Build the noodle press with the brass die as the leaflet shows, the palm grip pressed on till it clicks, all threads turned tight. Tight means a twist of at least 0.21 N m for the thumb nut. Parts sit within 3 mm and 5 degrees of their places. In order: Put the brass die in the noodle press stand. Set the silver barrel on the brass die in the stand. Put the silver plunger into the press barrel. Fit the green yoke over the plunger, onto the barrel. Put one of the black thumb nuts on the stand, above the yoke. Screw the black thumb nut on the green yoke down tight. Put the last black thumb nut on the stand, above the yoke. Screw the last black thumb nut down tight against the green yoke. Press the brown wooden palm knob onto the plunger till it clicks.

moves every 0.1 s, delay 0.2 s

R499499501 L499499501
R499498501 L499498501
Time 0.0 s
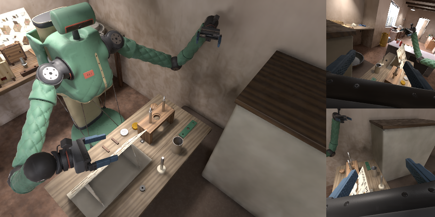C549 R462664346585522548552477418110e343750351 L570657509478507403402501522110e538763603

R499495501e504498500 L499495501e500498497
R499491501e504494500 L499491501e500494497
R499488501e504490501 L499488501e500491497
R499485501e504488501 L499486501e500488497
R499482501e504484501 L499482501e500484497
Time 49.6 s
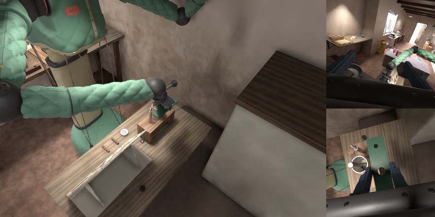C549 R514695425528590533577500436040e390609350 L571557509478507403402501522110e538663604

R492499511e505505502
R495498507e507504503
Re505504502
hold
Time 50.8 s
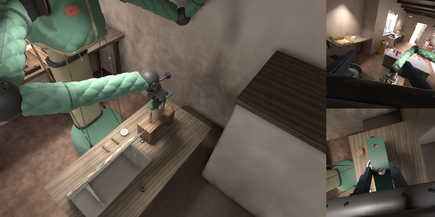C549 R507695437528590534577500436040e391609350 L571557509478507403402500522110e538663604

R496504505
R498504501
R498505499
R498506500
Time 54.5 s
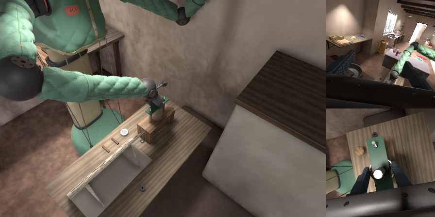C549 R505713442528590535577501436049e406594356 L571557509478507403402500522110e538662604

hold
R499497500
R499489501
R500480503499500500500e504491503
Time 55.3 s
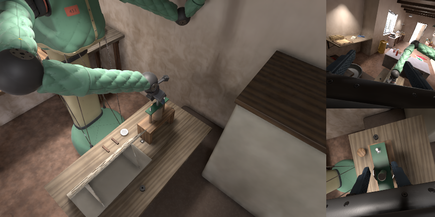C549 R507705446526591533577501436049e408589358 L570557509478507403402501522110e538663604

R528501546494503506500e559497545
R526511543493503505503
R521524536493503505500
R517538530493503506500
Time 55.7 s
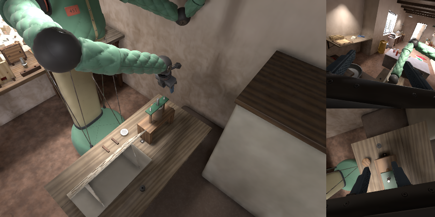C549 R519703464519595523574502432049e430582373 L571557510478507403402500522110e538663604

R510548520493503506500e541533541
R507553514493503505500
R505554509494503505500
R503555507494502505500
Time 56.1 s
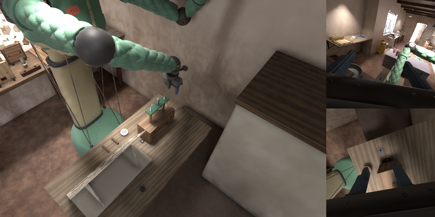C549 R527720475511599513570501429052e449589390 L571557509478507403402500522110e539662603

R503556507494502505500
R502554507494503504500e514559526
R501548505495502503500e509558522
R500540503496501502500e504548517
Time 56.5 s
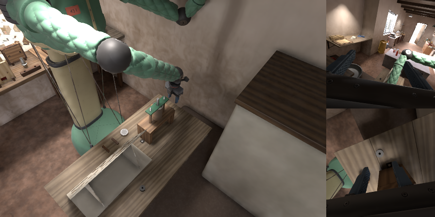C549 R529743478503600504568501427052e459605402 L571557509478507403402500522110e539662604

R500529501e500541511
R499519501e495537503
R499508499e495527501
R498502500
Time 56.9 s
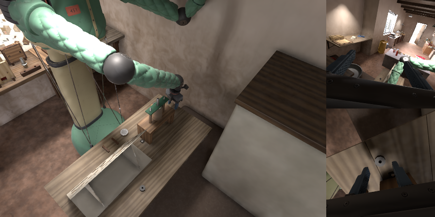C549 R530759480500600500567500425052e461624408 L571557509478507403402500522110e539662604

hold
hold
R499505501500501500500
R498511501
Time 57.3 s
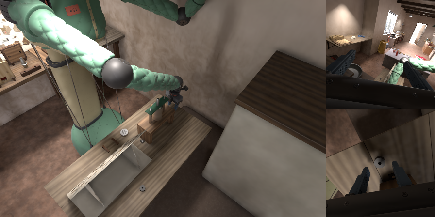C549 R530761480500600500567500426052e459628407 L571557509478507403402500522110e538662604

R497515501500501501500
R498514500
R499512500
R498509500
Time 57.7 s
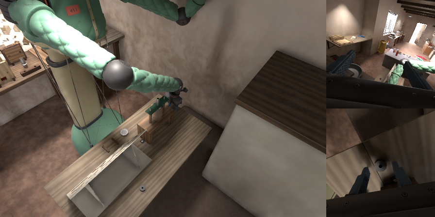C549 R530766480499600500566500425052e459632408 L571557509478507403402500522110e539662604

hold
hold
R499498500
hold
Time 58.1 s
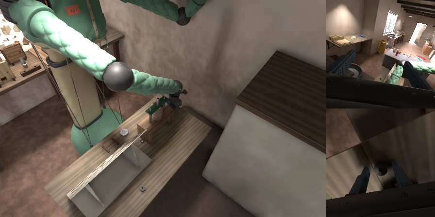C549 R529770480499600500566500425052e459635409 L571557509478507403402500522110e539662604

R499499500500500500460
R499498500500500500460
R499498500500500500460
R499498500500500499461
hold
R498498500500500500500
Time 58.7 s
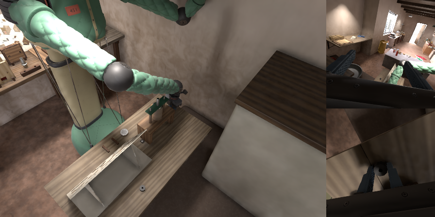C549 R529770480499600500566501425028e459635409 L571557509478507403402500522110e538662604

R498497499
R499490499
R498480499
R497466498500496500500
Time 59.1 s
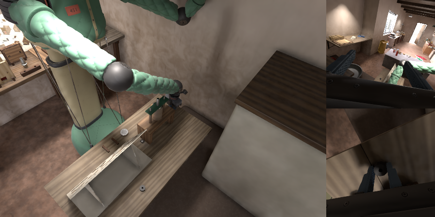C549 R529769480499600500566500425028e459635409 L571557509478507403402500522110e539662604

R496456496500492500500
R495448492500489500500e499467487
R494445491500488500500e498464487
R494444491500487500500
